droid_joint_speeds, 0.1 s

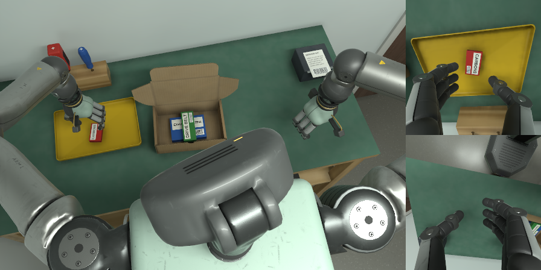R joints 107 69 -115 125 -78 0 35, 408 -339 1025, 0 1 -100, -34 94 1, 36, tips 0 -28 145, 23 26 147, 0 26 147, -23 26 147. L joints 90 46 -117 78 -62 7 28, 571 364 910, 0 -4 -100, 9 100 -4, 57, tips 0 39 145, 23 -36 147, 0 -36 147, -23 -36 147. Torso joints 844. Base. Camera -19 50 2004, 41 -5 -91, -13 -99 0

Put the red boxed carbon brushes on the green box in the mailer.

[0.00, 0.01, 0.00, 0.00, 0.00, 0.00, 0.00, 0.71, 0.000, 0.000, 0.000, 0.000, 0.000, 0.000, 0.000, 0.000, 0.000, 0.000, 0.000, 0.000, -0.25, -0.09, -0.01, -0.16, 0.20, -0.06, -0.04, 0.55, 0.000, 0.000, 0.000, 0.000, 0.000, 0.000, 0.000, 0.000, 0.000, 0.000, 0.000, 0.000, 0.000, 0.000, 0.000, 0.00]
